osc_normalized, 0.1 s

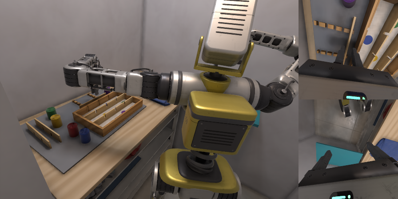R 308 -147 302, 0 0 -100, 0 100 0, 110. L 356 582 94, 0 -1 -100, -44 -90 1, 22. Base. Camera -481 190 582, 86 5 -51, 10 -99 7

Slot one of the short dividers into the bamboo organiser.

[0.000, 0.000, 0.000, 0.000, 0.000, 0.000, -1.00, 0.000, 0.000, -0.007, 0.000, 0.000, 0.000, 0.60, 0.000, 0.000, 0.000]
